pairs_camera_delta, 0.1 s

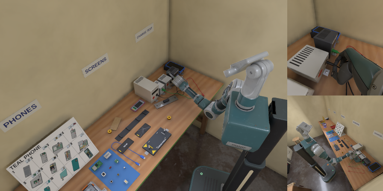R 251 -92 1712, -28 43 86, 64 -58 50, 0, tips 18 37 106, 19 52 108, 6 44 67, -10 40 60, -21 41 54. Base. Camera 1226, -7 -69 -72

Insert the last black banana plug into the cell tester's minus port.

position x=-1 y=-2 z=+0 rotation rx=+0.1 ry=+0.0 rz=+0.0 thumb thumb_x=+3 thumb_y=+21 thumb_z=-14 index index_x=+5 index_y=-20 index_z=-15 middle middle_x=+0 middle_y=+0 middle_z=-3 ring ring_x=+0 ring_y=+1 ring_z=-3 little little_x=+0 little_y=+0 little_z=-1 | base forward=+0 left=+0 turn_left=+0.0
